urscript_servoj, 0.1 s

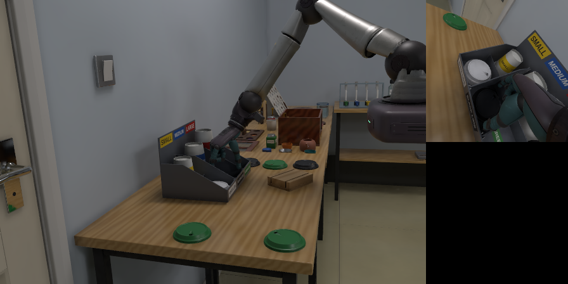R joints 29 60 25 94 -135 -14 75, 590 3 56, -1 0 -100, 73 68 -1, 61, tips 15 -5 124, 15 99 125, 6 44 74, -10 40 66, -21 39 59. Torso joints 761. Base. Camera 229 1168 427, 31 -92 -22, -95 -31 -5
servoj([0.5127, 1.0508, 0.4450, 1.6412, -2.3551, -0.2506, 1.3074])
rq_move(92)
set_thumb([0.015, -0.005, 0.124])
set_index([0.015, 0.099, 0.125])
set_middle([0.006, 0.044, 0.074])
set_ring([-0.010, 0.040, 0.066])
set_little([-0.021, 0.039, 0.059])
set_torso([0.761])
set_base([0.000, 0.000, 0.0000])

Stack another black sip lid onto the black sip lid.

servoj([0.5543, 0.9328, 0.4261, 1.7019, -2.3814, -0.3231, 1.3564])
rq_move(93)
set_ring([-0.010, 0.041, 0.065])
